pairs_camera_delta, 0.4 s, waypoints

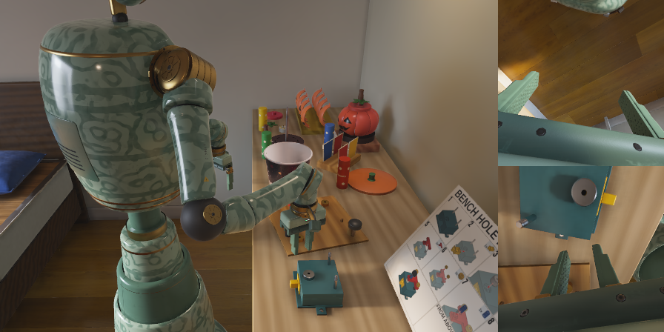R 142 219 1033, 3 88 47, -91 22 -35, 32. L -114 58 1456, 3 88 48, -72 -31 62, 110. Base. Camera 773, -3 -88 -48

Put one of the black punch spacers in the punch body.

R: position x=-19 y=-52 z=+115 rotation rx=+0.1 ry=-0.1 rz=+0.1 | L: position x=+0 y=+0 z=+0 | base forward=+0 left=+0 turn_left=+0.0
